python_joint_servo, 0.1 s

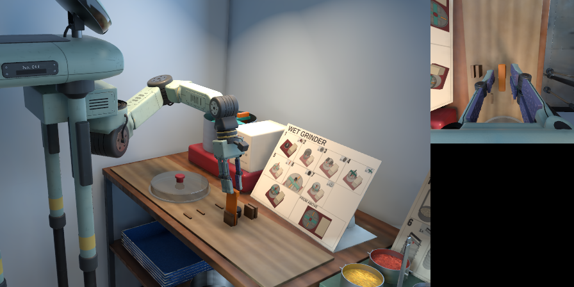R joints -38 102 78 130 74 76 -5, 538 -237 904, 1 -26 -97, -100 -2 0, 32. Torso joints 621. Base. Camera -265 -1237 1479, 56 76 -33, 82 -58 4
arm.servo_j([-0.661, 1.779, 1.357, 2.264, 1.298, 1.334, -0.085])
arm.gripper.move(0.032)
torso.move(0.621)
base.move(0.000, 0.000, 0.000)

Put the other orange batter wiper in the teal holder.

arm.servo_j([-0.662, 1.776, 1.364, 2.269, 1.307, 1.329, -0.087])
